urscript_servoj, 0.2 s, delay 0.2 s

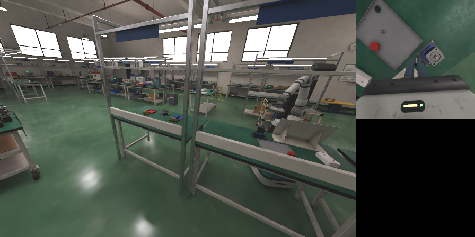R joints 61 11 117 1 38 -2, 297 -421 1058, 13 -20 -97, -87 -50 -1, 8. Torso joints 517. Base. Camera 1557 -1317 1492, -93 -8 -37, -10 99 3
servoj([1.0647, 0.1965, 2.0358, 0.0243, 0.6704, -0.0353])
rq_move(237)
set_torso([0.517])
set_base([0.000, 0.000, 0.0000])

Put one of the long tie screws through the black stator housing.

servoj([1.2158, 0.2634, 1.9469, 0.0151, 0.6859, -0.0190])
rq_move(254)
